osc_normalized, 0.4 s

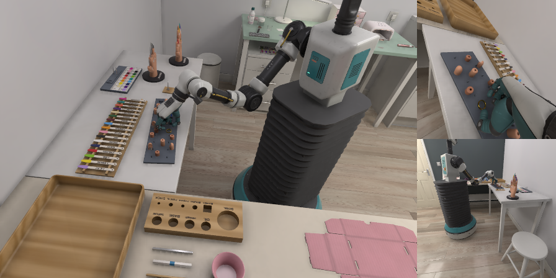R 640 -223 802, -1 0 -100, 100 1 -1, 18, tips 17 24 107, 17 70 108, 6 44 75, -10 40 66, -21 39 60. Base. Camera 996 559 1516, -44 -60 -66, -85 53 8

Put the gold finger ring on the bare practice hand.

[0.001, 0.000, -0.043, 0.000, 0.000, 0.000, 0.63, 0.000, 0.000, 0.000, 0.000, 0.000, 0.000, 0.000, 0.000, 0.000, 0.000, 0.000, 0.000, 0.000, 0.000, 0.000, 0.000, 0.000, 0.000]
